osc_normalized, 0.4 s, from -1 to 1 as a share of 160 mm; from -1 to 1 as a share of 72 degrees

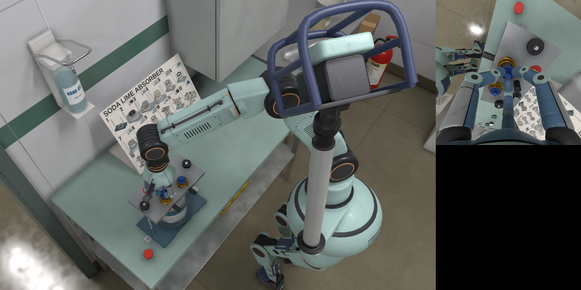R 325 416 256, 0 0 -100, 99 -10 0, 15, tips 0 -15 147, 13 8 147, -14 8 147. Base. Camera -167 767 1283, 37 -47 -80, -78 -62 0

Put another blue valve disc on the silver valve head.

[-0.015, 0.000, -0.034, 0.000, 0.000, 0.000, 1.00, 0.000, 0.000, 0.000, 0.000, 0.000, 0.000, 0.000, 0.000, 0.000, 0.000, 0.000, 0.000]
